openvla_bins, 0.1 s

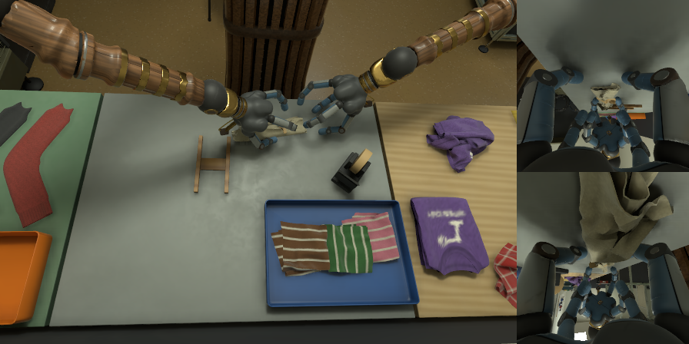R 64 -156 886, 64 9 77, 31 -94 -14, 85, tips 0 -52 178, 53 0 179, 0 53 179, -52 0 179. L 179 -183 904, -69 37 62, 61 75 24, 99, tips 0 59 179, 60 -1 179, 0 -59 179, -59 0 179. Base. Camera 800, 7 -37 -93

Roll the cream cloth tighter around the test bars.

126 129 127 128 128 128 115 128 128 128 127 128 128 128 128 128 128 128 128 128 128 128 128 128 128 143 128 128 128 127 128 127 128 128 128 128 128 128 128 128 128
